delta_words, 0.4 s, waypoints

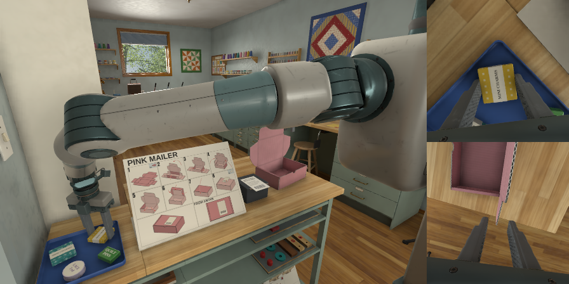R 430 310 1200, 2 100 -2, -59 2 81, 36. L -395 526 617, 2 99 10, 99 0 -14, 60. Base. Camera 544, 0 30 95, 100 1 0

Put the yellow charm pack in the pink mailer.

R right 0 L right 5 up 59 near 10 tipaway 0 close 3 B500500500
